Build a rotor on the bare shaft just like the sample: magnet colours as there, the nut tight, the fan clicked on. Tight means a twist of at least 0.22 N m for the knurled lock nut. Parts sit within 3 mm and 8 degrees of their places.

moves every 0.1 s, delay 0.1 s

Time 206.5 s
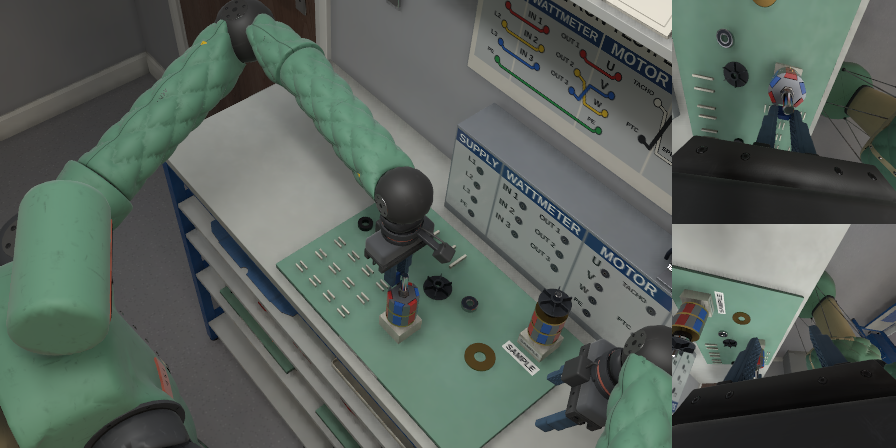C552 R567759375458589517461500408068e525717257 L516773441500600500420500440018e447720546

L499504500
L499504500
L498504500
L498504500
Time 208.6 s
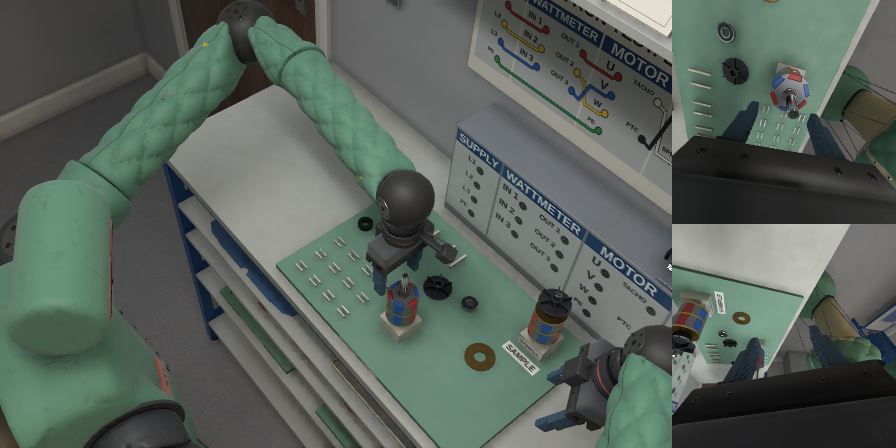C552 R567759375458589517461500408068e525717257 L518775441498600502429500429068e449720544

L527503484504459506500e530488468
L529508483504451508500e532493466
L528510483503447509500e529497469
L525510485501447509500e524502475
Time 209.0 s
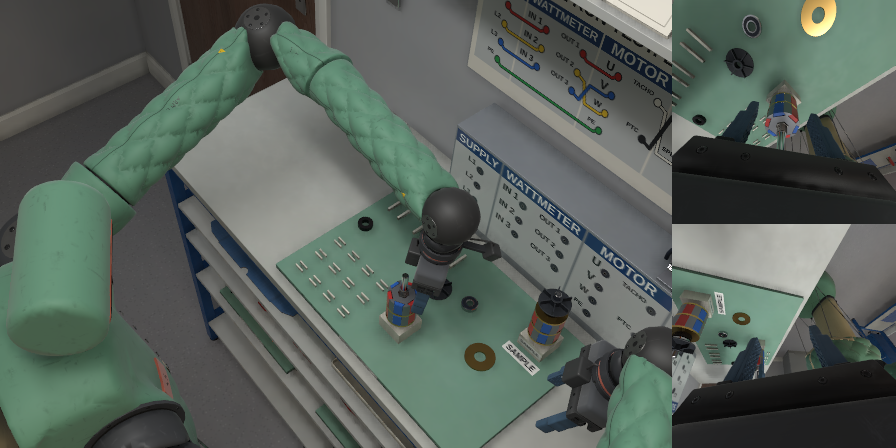C552 R567760375458589517461500408068e525717257 L529777434487599503479500402068e457715534

L524511486499447509500e520507481
L523512486497447508500e515510488
L523513485495446507500e511512493
L523515485493446506500e507513498
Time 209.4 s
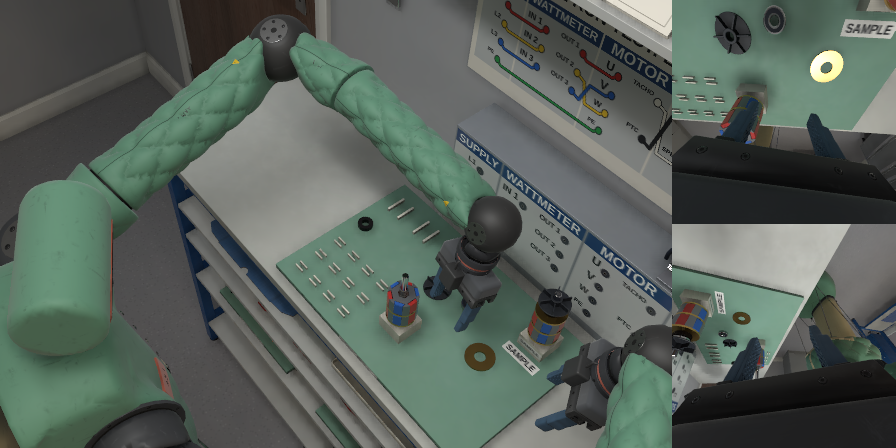C552 R567759375458589517462500408068e525717257 L540782428478596486553500415068e464715527

L524517485492446505500e504513502
L524518485491448504500e501510504
L523522485491451502500e501508503
L519523488492458500500e501505501
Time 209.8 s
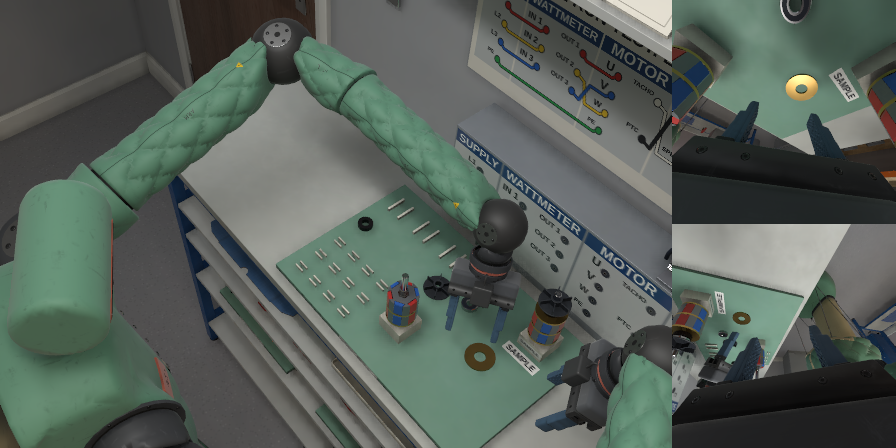C552 R567759375458589517461500408068e525717257 L552792420493591460599501485068e464718528

L512520492494472499500
L505516496497484499500
hold
hold
